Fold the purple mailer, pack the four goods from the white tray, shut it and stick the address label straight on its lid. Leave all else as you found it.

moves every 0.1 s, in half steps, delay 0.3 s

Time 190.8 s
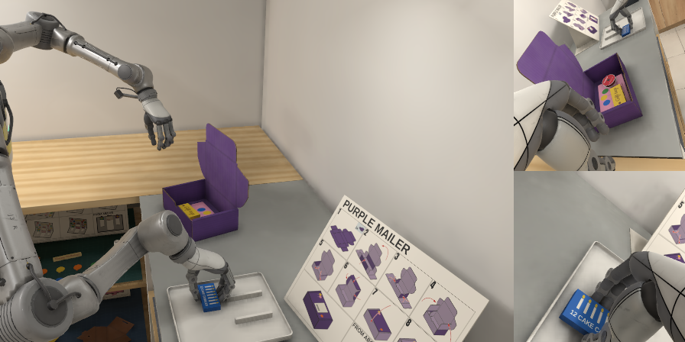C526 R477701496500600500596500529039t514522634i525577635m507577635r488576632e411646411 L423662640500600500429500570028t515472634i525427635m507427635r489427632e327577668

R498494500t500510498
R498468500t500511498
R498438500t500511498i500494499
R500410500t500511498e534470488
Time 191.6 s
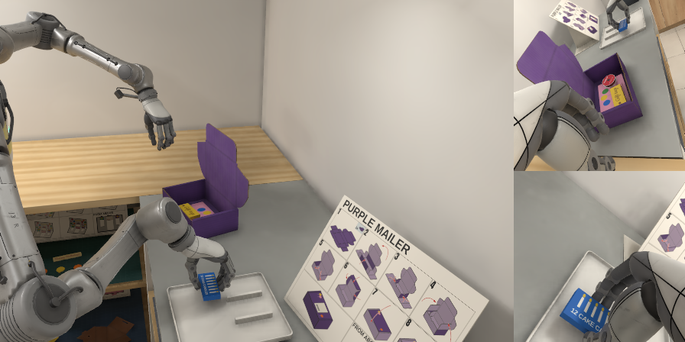C526 R477690497500600500596500529037t514524634i525577635m507577635r489576631e414642409 L423662640500600500429500570028t515472634i525427635m507427635r489427632e327577668

R472472595500494500500t500511498
R469490605500492502500t500511498
R469496607500492502500t500511498e536528601
R467498607500492500500t500511498e530524600
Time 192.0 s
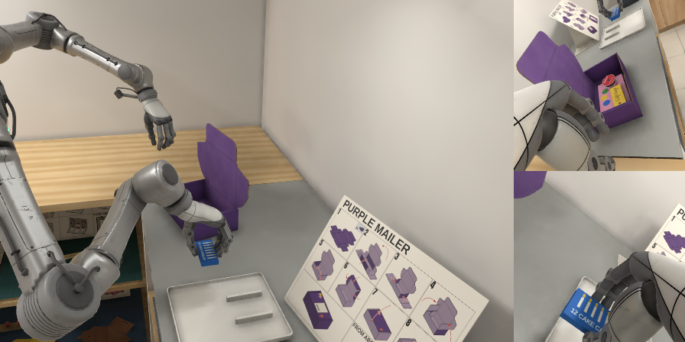C526 R475673506500600500595500531037t514524634i525577635m507577635r489576631e423641415 L423662640500600500429500570028t515472634i525427635m507427635r489427632e327577668

R467498605500492500500t500511498e524520602
R467498605500492500500t500511498e518518603
R469498605502492500500t500511498e514512600
R469500605502492500500t500511498e510508600
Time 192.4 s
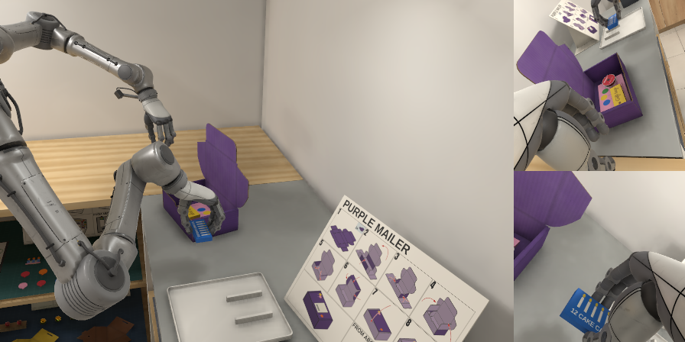C526 R469672529500600500593500536037t514524634i525577635m507577635r489576631e430648436 L423662640500600500429500570028t515472634i525427635m507427635r489427632e327577668

R470500603502492500500t500511498e508504600
R468500603502492500500t500511498e504500599
R470498603502492500500t500511498e502496597
R470496603502494500500t500511498e498490597
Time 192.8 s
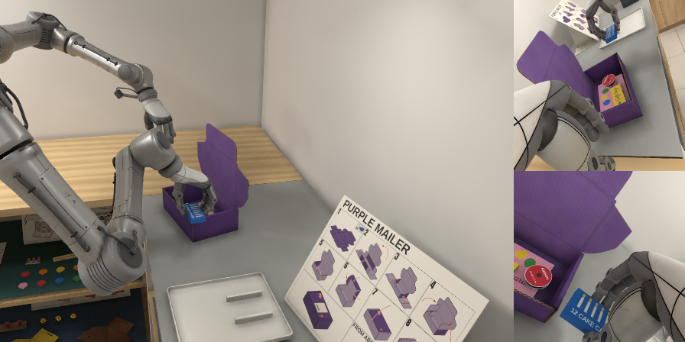C526 R463672548500600500591500540037t514524634i525577635m507577635r489576631e433651457 L423662640500600500429500570028t515472634i525427635m507427635r489427632e327577668

R470498601502494500500t500511498e495486596
R470498603502492498500t500511498e493482594
R472502599502492498500t500511498e491482590
R492518580502494500500t500511498
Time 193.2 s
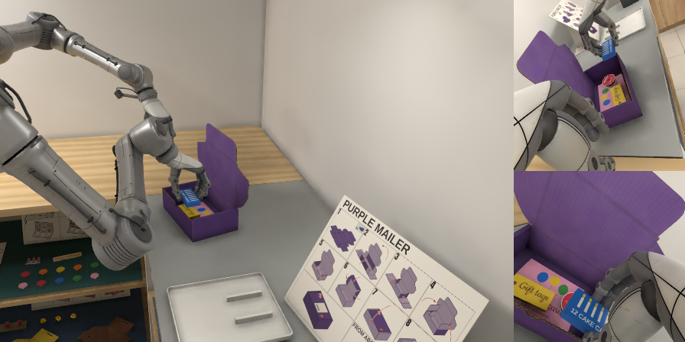C526 R456672573499600499589501546037t514524634i525577635m507577635r489576631e434650477 L423662640500600500429500570028t515472634i525427635m507427635r489427632e327577668

R513540556t500511498
R519558528t500511498
R511564507t500511498
R504568497502500498500t500511498
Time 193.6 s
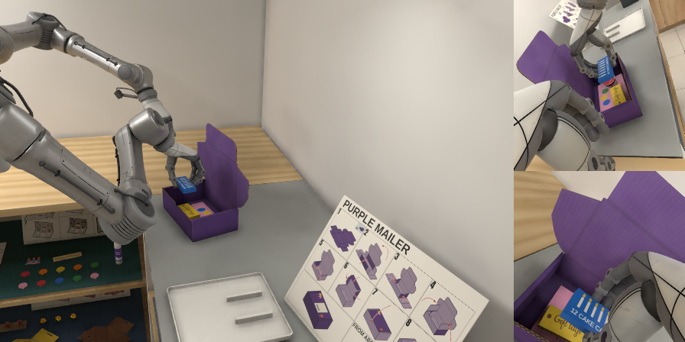C526 R451674594500600499587501550037t514524634i525577635m507577635r489576631e432646495 L423662640500600500429500570028t515472634i525427635m507427635r489427632e327577668

R501566494t500511498e489510493
R499556494t499511498
R500540496t499511498
R500522496t499511498
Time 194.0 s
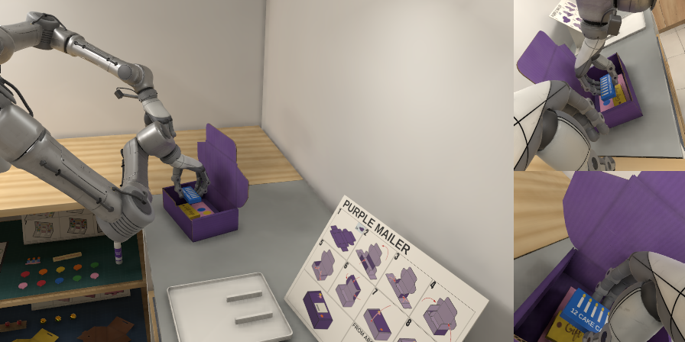C526 R454687598500600499586501550037t514524634i525577635m507577635r489576631e429648497 L423662640500600500429500570028t515472634i525427635m507427635r489427632e327577668

Rt499511498
Rt499511498
Rt499511498
Rt499511498
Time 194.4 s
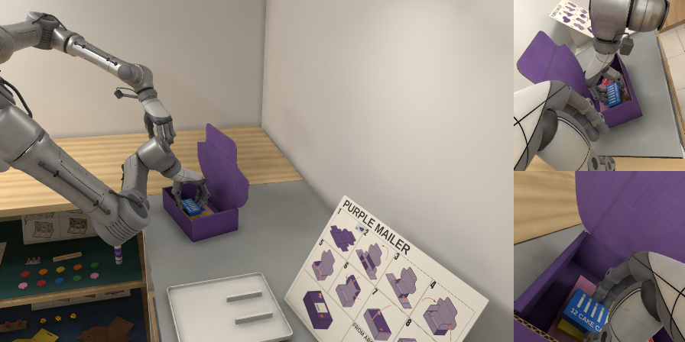C526 R454696598500600500586500550037t514524634i525577635m507577635r489576631e427649496 L423662640500600500429500570028t515472634i525427635m507427635r489427632e327577668

Rt499511498
Rt499511498
Rt499511498
Rt499511498
Rt499511498
R500498496t499511498m499498500
Rt499511498
Rt499506499i500497500m500499500r500499500 L500496496500502500500t499504500i500496500m500496500r500496500
R498494498t500499500i500499500m501500500r500499500 L502494496500506498500t499507500i500492500m500492500r500492500
Ri500501500r500501500 L506492497500508498500t498510500i500489500m500490500r500490500
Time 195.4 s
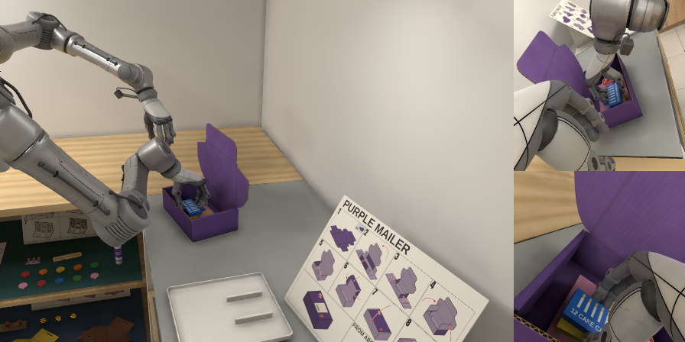C526 R454696598500600500586500550037t514524634i525577635m506577635r489576631e427649496 L423662640500600500429500570028t515472634i525427635m507427635r489427632e327577668

R498494498m500501500 L508490497500510498500t498511500i500489500m500489500r500489500
R498480498t500500499i500502500m500502500r500502500 L510488497500512496500t499509500i500492500m500491500r500491500
R500452498t500499500 L511486495500514496500m500495500
R495426495t499496500i500505500m500505500r500505500 L511486495502516496500
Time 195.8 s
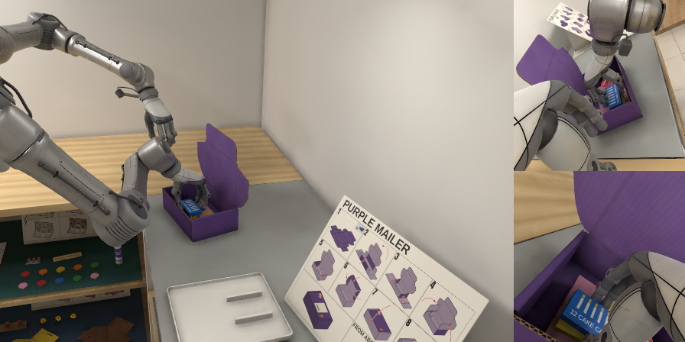C526 R454696598500600500586500550039t514521634i525577636m507577636r489576632e427649496 L424661640501600500431501573042t514478634i525420635m507420635r489419632e328577668

R485406490t499495501i500506500m500506500r500508500e521482507 L510484497503516494500
R480406481500494498500 L510486497501516494500
R477422475500482498500 L510486497500516496500
R479444471500470496500 L513486495500516496500
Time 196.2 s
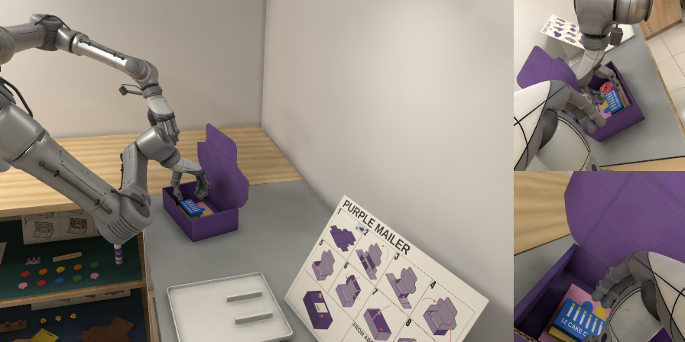C526 R454687598500600500586500550044t514520634i525580636m507580636r489579632e429648496 L426659640504600500439502579058t512487634i525412635m507412635r489411632e330578667

R491460473500464496500 L513486495500516496500
R497470475500462496500 L512486497500516496500
R501472478500462496500 L512486497502516496500
R501472478501462494500e541474459 L512486497502516496500
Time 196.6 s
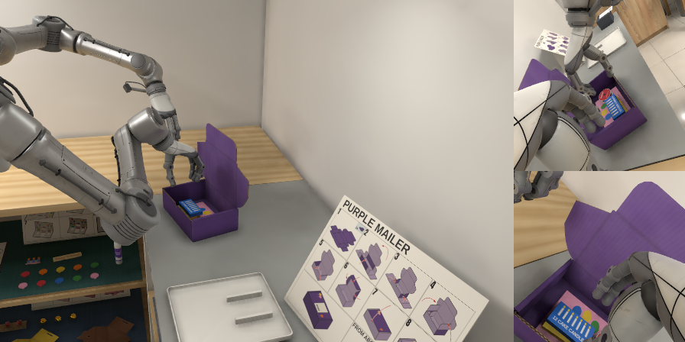C526 R450670593502600501578497563052t513516634i525585636m507585636r489586632e434646492 L429656640508600500450504587059t512487634i525412635m507412635r489411632e333579667

R501470478501462494500 L510486497501514494500
R499472476502462496500 L510486497500514496500
R499472476502460496500 L511486495500516496500
R501472476502460496500 L513484495500516496500
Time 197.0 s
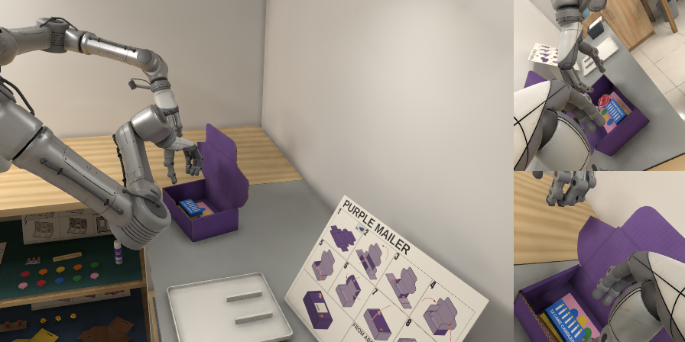C526 R450665589506600503558494581052t513516634i525585636m507585636r489586632e441642483 L432654640511599500461504592059t512487634i525412635m507412635r489410632e336580667

R501472478501462494500 L512486497503516494500
R501472478501462494500 L512486497502516496500
R501472478500462496500 L510486497500516496500e525498495
R503472476502462496500 L510486497500516496500
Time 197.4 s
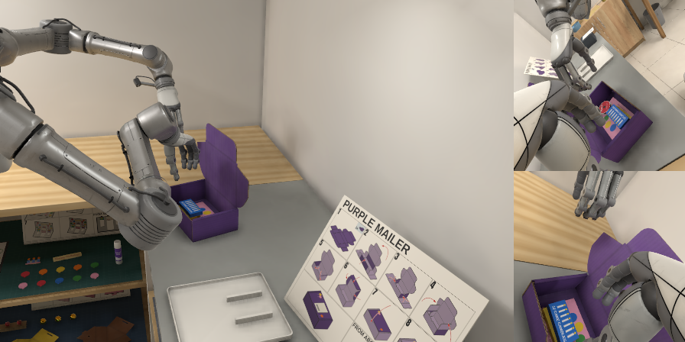C526 R450659585509599506532492594052t513516634i525585636m507585636r489586632e448636474 L435651640514599498471506596059t512487634i525412635m507412635r489410632e339581666

R503474476502462496500 L510486497500516496500
R509476479502462496500 L513486495501516494500
R518478482500462496500 L513486495503516494500
R530482485500462496500 L512486497502516496500
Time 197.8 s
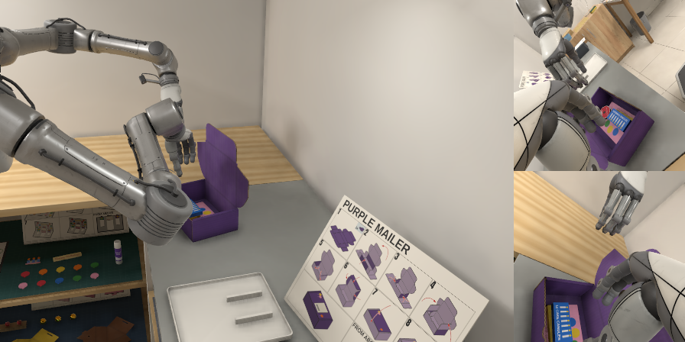C526 R451654581511599509505490599052t513516634i525585636m507585636r489586632e455628467 L438649640517599497483506598059t512487634i525412635m507412635r489410632e343581665

R540486487500462496500 L512486497500514496500
R546490487501462494500 L512486497500514496500
R548490490503462494500 L510486499502516496500
R548488490502462496500 L510484497502516496500
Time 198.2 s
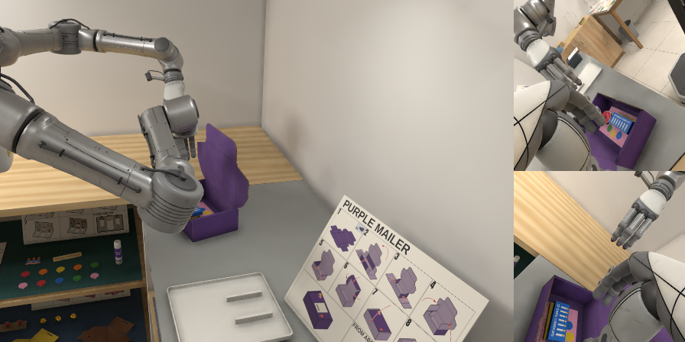C526 R455650578511598513477490597052t513516634i525585636m507585636r489586632e461617461 L441646639520598496495505600059t512487634i525412635m507412635r489410632e347581664

R548488490500462496500 L510486497501516494500
R548488490501462494500 L513486495501516494500
R547490492501462494500 L517488494500516496500
R547488492501462494500 L524490485502514496500
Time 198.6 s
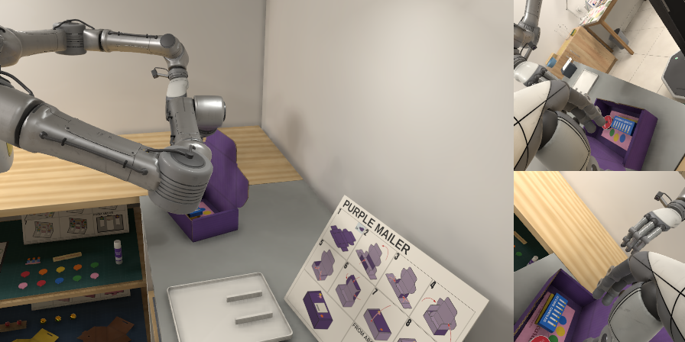C526 R465648576511598517451490587052t513516634i525585636m507585636r489586632e466605459 L444644639523597494506504600059t512487634i525412635m507412635r489410632e351582663

R547488492501462494500 L531494478502512496500
R548490490501462494500 L534498472
R548490490501462494500 L534502470500504500500e545502479
R545490491501460494500 L530502469
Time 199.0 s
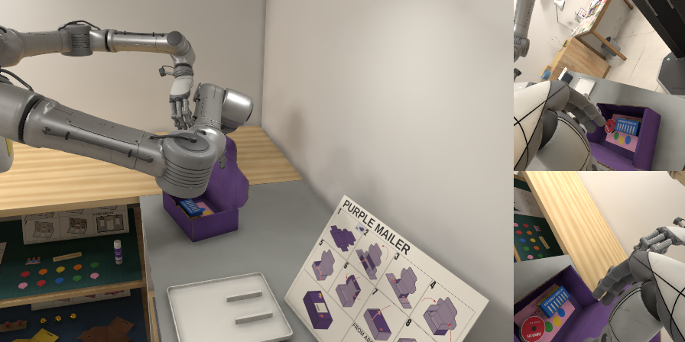C526 R475646575510597521429492570052t513516634i525585636m507585636r489586632e469599463 L448642638525596492517503598059t512487634i525412635m507412635r489410632e357582661

R545488491501462494500 L526502471
R541490491501466494500 L521502478
R533490492500472496500 L518502482
R521494494500482496500 L512500485
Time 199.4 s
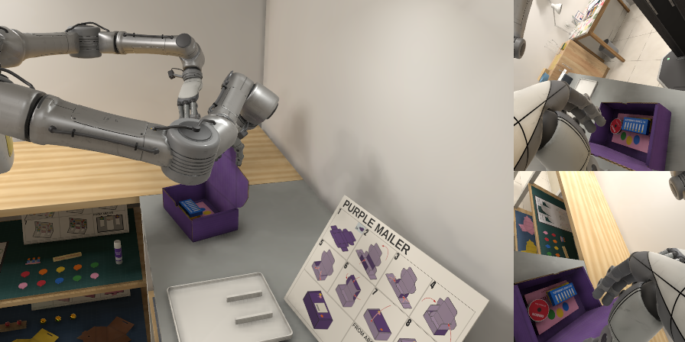C526 R484645574507597524414494550052t513516634i525585636m507585636r489586632e470596472 L454643633525596491520504598059t512487634i525412635m507412635r489410632e365583658

R508496497
R500498496498498498500
hold
hold
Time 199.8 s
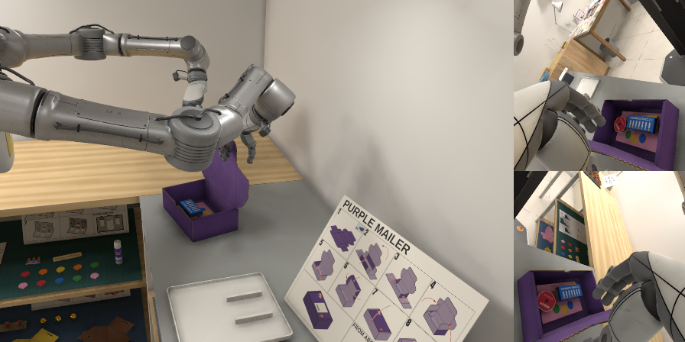C526 R492643573505596527405496531052t513516634i525585636m507585636r489586632e469593480 L459643629525596491520503598059t512487634i525412635m507412635r489410632e369584656

R496528502500502500500t500498500i500502500m500502500r500502500 L498528498500496498500
R496558503502504500500t500497500i500504500m500504500r500504500 L500558496498494498500
R494578503502506500500i500503500e488538513 L501576494498494500500
R496574502502508500500e489534511 L501574492498492500500
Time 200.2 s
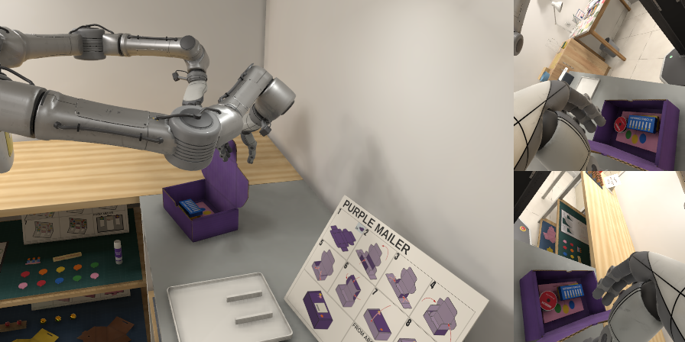C526 R492643572505596526405497531052t513516634i525585636m507585636r489586632e469593481 L459643629525596492520503598059t512487634i525412635m507412635r489410632e369584656

R492556499504514502500 L499556490496488498500
R490532499506518503500 L497532492495482495500
R490512499508520503500 L495510491495478493500
R490500499508522503500 L495500491493476493500e476504511
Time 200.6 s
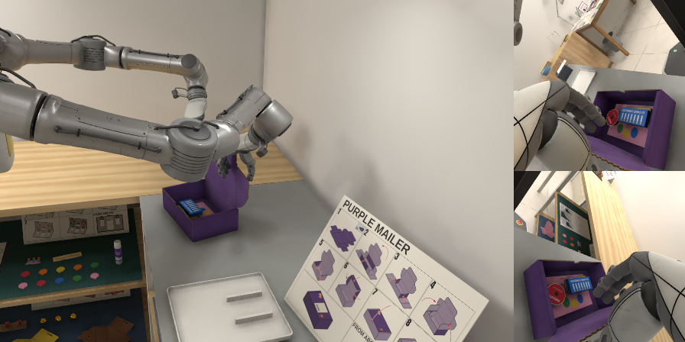C526 R491659574505596527407495536059t512513634i525588636m507589636r489589632e467600482 L459659628526596491514505599059t512487634i525412635m507412635r489410632e369591654

R490496497508524503500 L495496493493476495500e475502511
R490496497509526505500 L493496491493476495500
R491496495509524505500 L491496489493476495500r499501499
R489496495509524505500 L491494489493476495500
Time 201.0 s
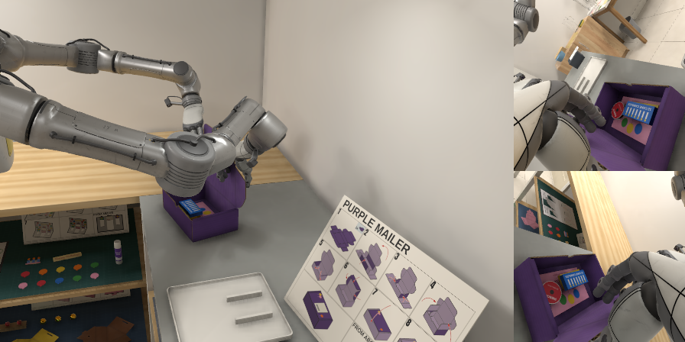C526 R490661574508595530413491549059t512513634i525588636m507589636r489590632e467605475 L459662627531595491499509600059t512487634i525412635m507412635r489410632e363595656

R488496497508524503500t500500499r500499499 L491496489493476495500
R486498496508524503500 L491496489491476495500
R486496498510524503500 L493496489491476493500
R486496498509524505500e494510469 L493496489493476493500t500499500
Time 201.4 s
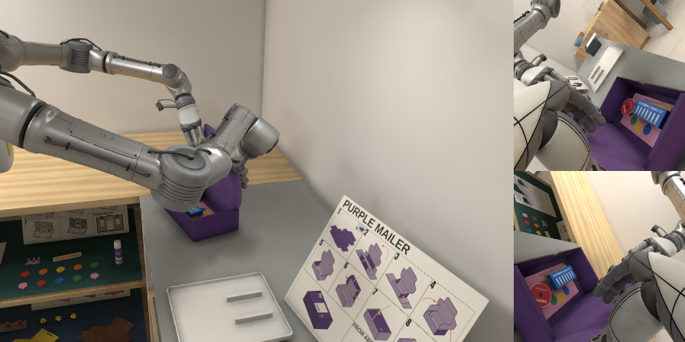C526 R488661574510593534424485563059t512513634i525588636m507589636r489590632e466608466 L458661625535593492482514597060t512488634i525412635m507412635r489410631e356595659

R486496500509524505500 L496494485493474495500e479492508
R486496500508524503500 L496496485493474495500e479490508
R484498502508524503500r499500501 L496496485493474493500t500498500r498501500e485492506
R484498502509524505500 L496496485491474493500r498501501e487488507
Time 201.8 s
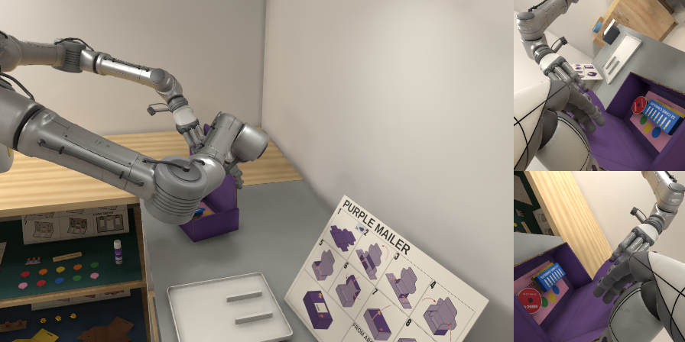C526 R486661574513592537436479574060t512512634i525588636m507589636r489589631e464611459 L457661623539592494467520592060t512488634i525412635m507412635r489410631e349595661

R483496506509526505500t500502501 L498496484491474495500e493482505
R483496508509526505500 L500496482493474495500e496488503
R480496512508524503500t500503501 L501496474493476495500r499499500e484526498
R478498514508524503500t501504500 L502496470491478495500t500497500r499497500e471576488
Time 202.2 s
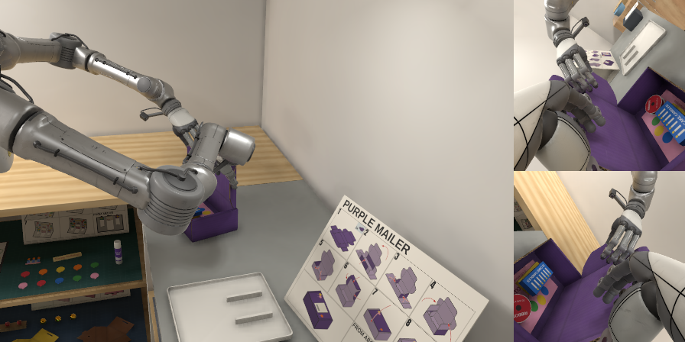C526 R483660575517590539450473583061t512511633i525588636m507589636r489589632e463613453 L457660621543590496452527583060t512488634i525412635m507412635r489412631e345592663

R476498519508522503500i500498500m500499500r500498500 L506496466491478493500e471608476
R475498523508520503500t500508499i500496499m499497499r500495500 L508496467493478493500r500498500e478608469
R484498516506514503500t501512499i499494499m499496499 L507498479497484496500t501495500r500498500e489574475
Rt500508500i500497500m500498500 Le495534487
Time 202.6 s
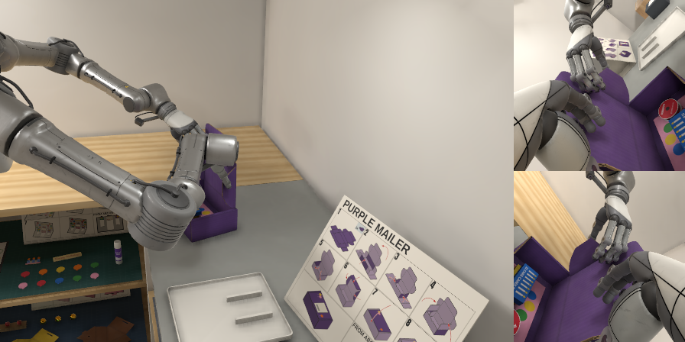C526 R480660578522589541466468588061t512511634i525588636m507589636r488588632e459620451 L458660616546589498440533573061t512489634i525412635m507412635r488412631e341596663

Rt500498500i500504501m500503501r500505500 Lt501495500r500498500
R500498500 Lr500498500
R498498500t499496500i500504500 Lt501496500
Rr500503500
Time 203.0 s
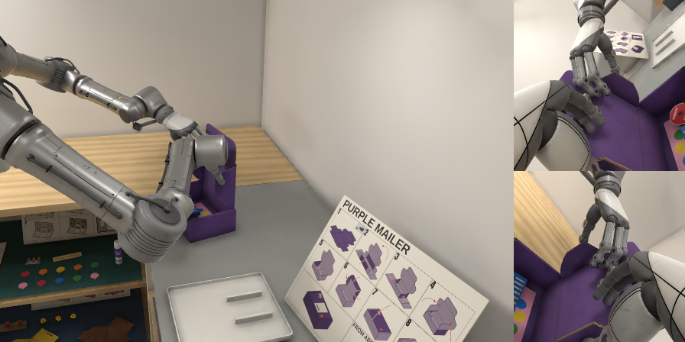C526 R478659580523588541474465590051t513517634i525583635m506586635r489583632e454628452 L459659613548588500435536567059t512488634i525412635m507412635r488411631e337611659

R498494498i500498500m500497500r500498500 L498496498t500498500i500502500m500502500r500501500
R499472490i500494500m500494500r500494500 L494486501t500499500i500505500m500505500r500505500
R498444484t500501500i500491500m500491500r500490500 L490472503t500500499i500509500m500509500r500509500
R496422479500506502500t500501500i500490500m500490500r500489500 L483460506i500510500m500510500r500511500
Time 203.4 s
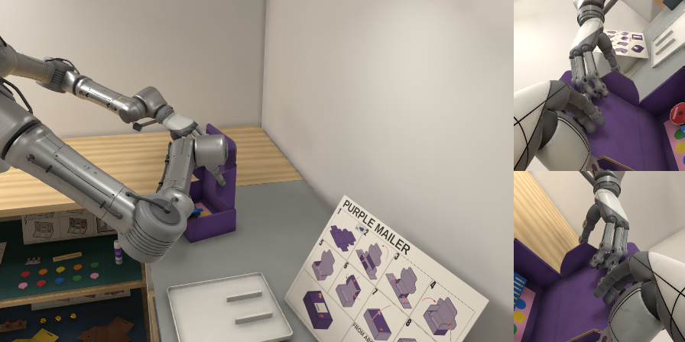C526 R478659581523588541474465590061t512511634i525588636m506589636r489589632e454628453 L459659613548587500435536567059t512487634i525412635m507412635r488410631e337611659

R494416481497512506500i500495500m500494500r500494500 L477454507500500502500t500492500i499502500m500501500r500506500
R493430491495520511500t500501500i500494500m500494500r500495500 L473456509499502506500t502476498i499507499m500501499
R496448503492526515500t500503500i500498500m500498500r500497500 L469466510499504510500t503463492i498513496m500505497
R497460508492530519500t501509499i500495499m500497499 L469484508498506516500t503465490i499519495m499512497r500502500
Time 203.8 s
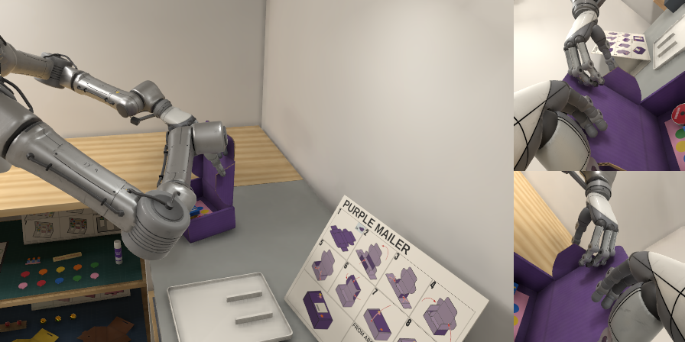C526 R478648578524588541477465591052t512510634i525578636m506578636r489577632e456625450 L457654614548588500435536567050t512488633i525422635m507421635r489420631e335608661

R497460508492532519500t501504500i500498500 L471498507500506520500t502475491i499517496m499513498r500504500
R495460507492532517500t501505500m500498500 L471506505499506522500t496519506i501491503m500496502r500501500
R495460507492532517500t501505500 L471508505499508522500t495523508i501488504m501495503r500502500
R495462507490532517500t501509500 L471508503499508522500t496522507i501488503
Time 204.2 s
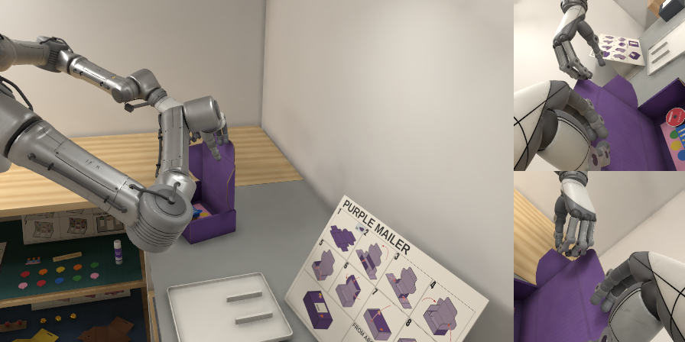C526 R477637578520593532498468595042t513515634i525573635m506574635r489574632e457624454 L450649616541591498434531568002t519451626i524437631m506429633r489422631e333595665

R497462508490530517500t501506500 L471508503499506522500
R497466510492532515500t501505500 L471510503497506522500
R496470514494532513500t501505500 L471512503498508520500
R499482522495534511500t500501500i500499500 L474520499500510520500
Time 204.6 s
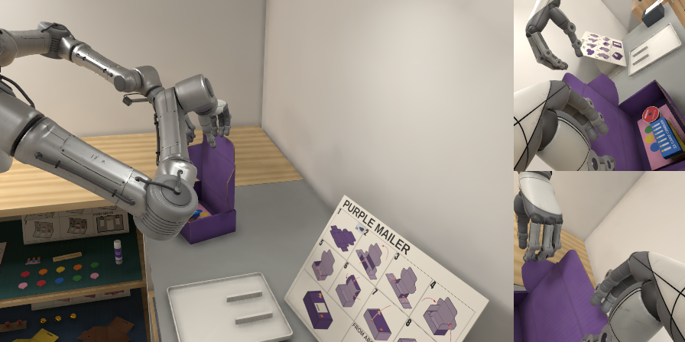C526 R476630579513597521524476594034t514522634i525573636m506573636r489574632e458623463 L444651618526596496434521572030t515472634i525426635m507425635r489424631e335584666

R503492529495534507500t500505499i500496499m500498499 L478530495500510520500
R502500534496536503500t500502500i500500499m501500500 L489544491500512516500
R504504537496536503500t500503500i500499500m500499500 L498552486501512510500
R503506539496536503500t500500501i500502501m500501501 L504558480501512506500
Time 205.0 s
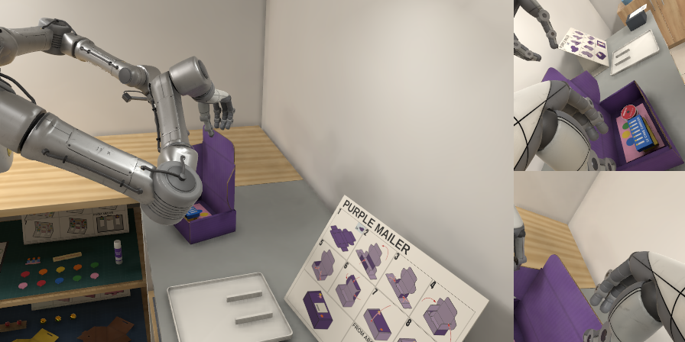C526 R476625582508598516545482588030t515527634i525573636m506573636r489574632e460620473 L438654618514599494435514575032t515474634i525425635m507426635r489425631e337581666

R503506539496536502500m500501500 L506558481502510502500
R503504539496536502500i500501500 L508552483502508500500
R502506536496536502500 L506544485502508500500
R502504531496530502500 L504536484502508500500
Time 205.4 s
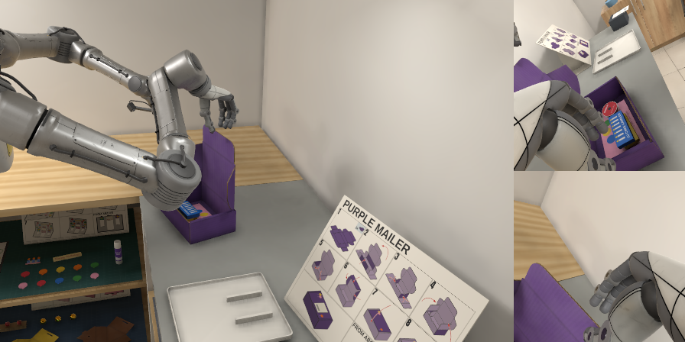C526 R477626591508599509569488571027t515529634i525572636m506572636r489574632e458620487 L437667616504600493442508581032t515474634i525425635m507426635r489425631e343587665

R502502520498522500500 L504528486
R501500510500512500500 L503514492502502498500
L501504494
L498498496
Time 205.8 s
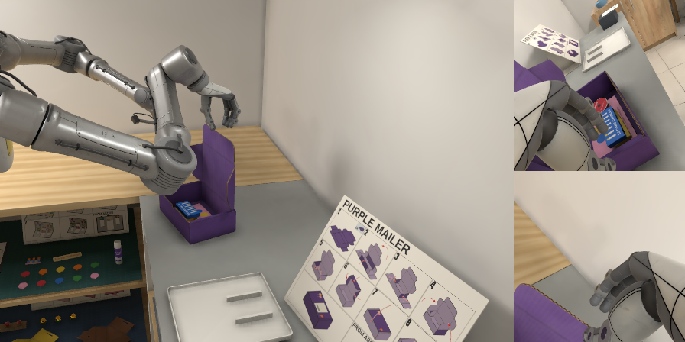C526 R478628599507600504584491554028t515529634i525572635m507573635r489574632e454618501 L439676613504600494446507584032t515474634i525425635m507426635r489425631e348594662

hold
hold
hold
hold
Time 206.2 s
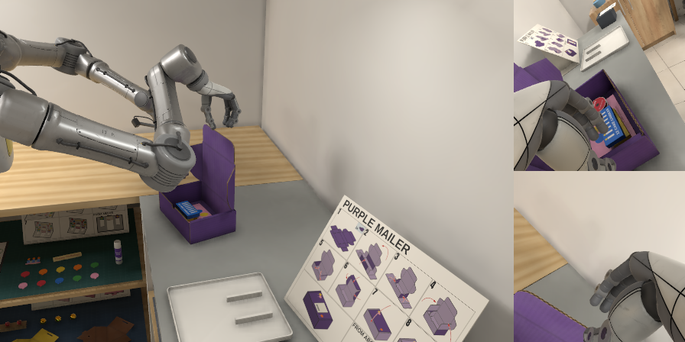C526 R478628600508600504586491551028t515529634i525572635m507573635r489574632e453618504 L439677613504600494447507584032t515474634i525425635m507426635r489425631e348596662

L500496496
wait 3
R499506494 L497510496
R497516490 L495522491
R497524488500498500500 L493530489e511516493
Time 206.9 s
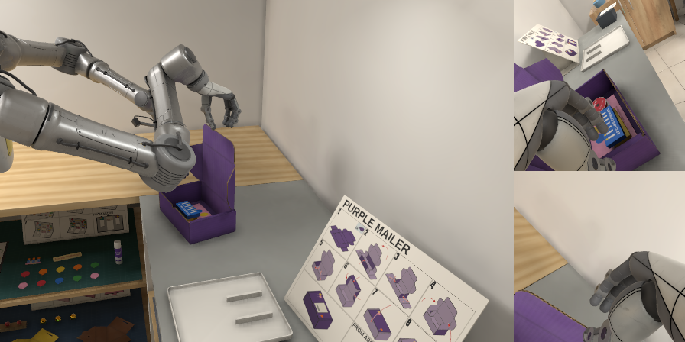C526 R478628600508600504586491551028t515529634i525572635m507573635r489574632e453618504 L439677613504600494447507584032t515474634i525425635m507426635r489425631e349595662

R497524490 L493530487500498500500
R499524492 L493530487
R499524494 L493530487
R498522496 L495528489
